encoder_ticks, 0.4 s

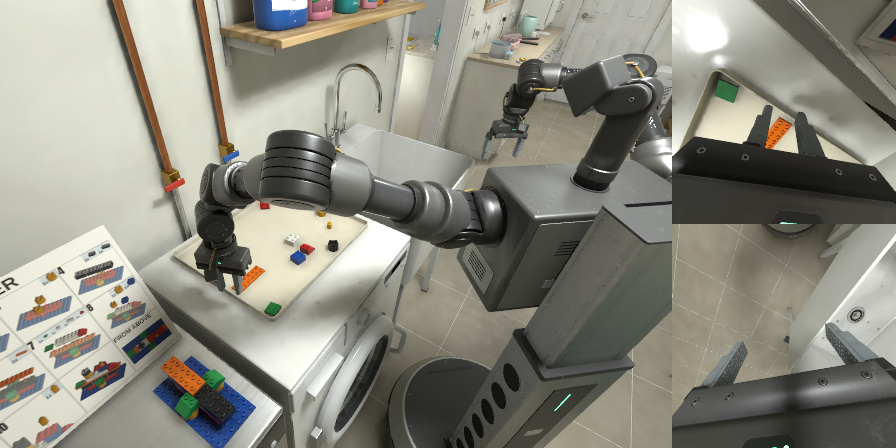R joints 120 16 -117 86 -75 30 156, 576 -173 142, 0 0 -100, 0 100 0, 110. L joints 29 128 -70 99 -51 27 59, 126 742 73, 0 0 -100, 33 94 0, 33. Torso joints 647. Base. Camera -460 598 733, 76 -14 -63, -15 -99 3
3414,2233,717,3022,1199,2389,3828,110,2381,3499,1246,3174,1472,2350,2714,33,647,0,0,2048

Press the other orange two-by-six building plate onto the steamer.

3414,2234,717,3023,1199,2389,3829,110,2295,3449,1362,3199,1476,2319,2583,33,647,0,0,2048
